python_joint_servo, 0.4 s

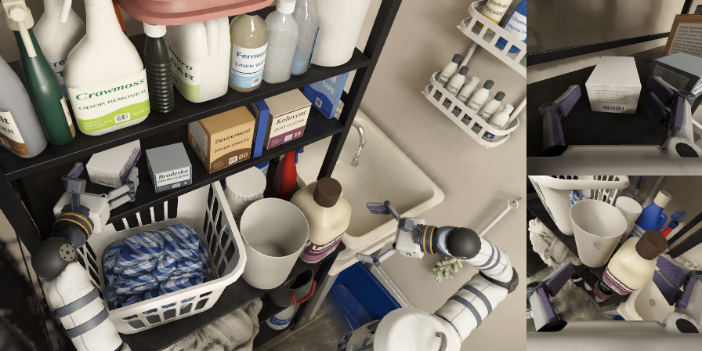R joints 157 86 104 133 113 80 10, 315 -237 1132, 73 41 -55, 62 -73 28, 120. L joints 143 34 89 30 -42 -62 140, 639 268 1283, 77 -61 -20, -62 -78 0, 104. Torso joints 403. Camera 50 352 1989, 48 -41 -78, -53 -84 12
right.servo_j([2.741, 1.501, 1.815, 2.322, 1.976, 1.389, 0.182])
right.gripper.move(0.120)
left.servo_j([2.492, 0.594, 1.545, 0.522, -0.728, -1.074, 2.438])
left.gripper.move(0.104)
torso.move(0.403)

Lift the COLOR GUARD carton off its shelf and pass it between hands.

left.servo_j([2.480, 0.559, 1.540, 0.501, -0.725, -1.039, 2.445])
